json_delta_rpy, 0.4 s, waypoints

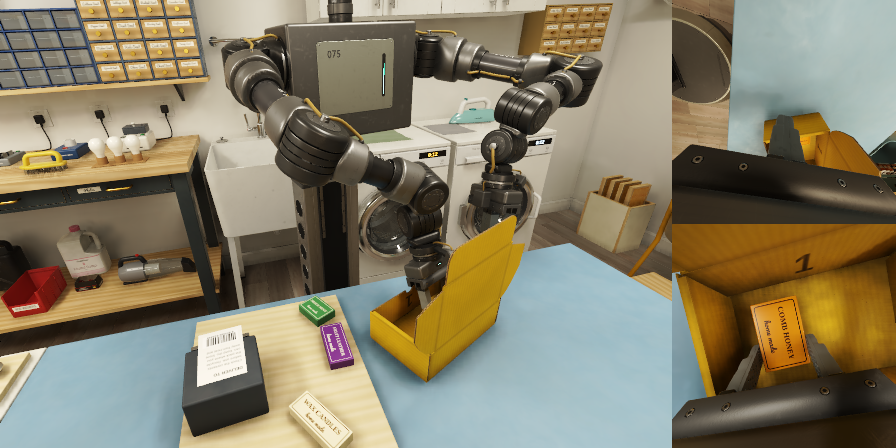R 519 -18 785, 34 8 -94, 22 -98 0, 58. L 478 141 892, 13 -19 -97, 98 -13 15, 0. Base. Camera 963 -462 1304, -81 37 -45, 44 90 -5

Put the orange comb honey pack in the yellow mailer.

{"right": {"position": {"x": 0.0, "y": 0.0, "z": -4.0}, "rotation": {"roll": -0.2, "pitch": -0.1, "yaw": 0.3}, "grip": 0.64}, "left": {"position": {"x": 0.5, "y": -0.2, "z": -0.9}}}
